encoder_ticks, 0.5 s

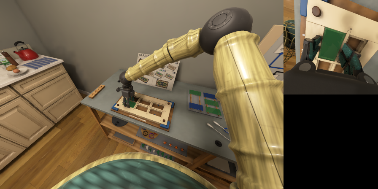R joints 122 -11 54 95 -53 -52 -4, 589 290 48, 0 0 -100, 100 -7 0, 67. Torso joints 624. Base. Camera 129 26 618, 69 23 -68, 32 -95 0
3434,1924,2668,3130,1440,1459,2006,67,624,0,0,2048

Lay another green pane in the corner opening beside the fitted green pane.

3451,1944,2676,3137,1452,1444,1991,67,624,0,0,2048
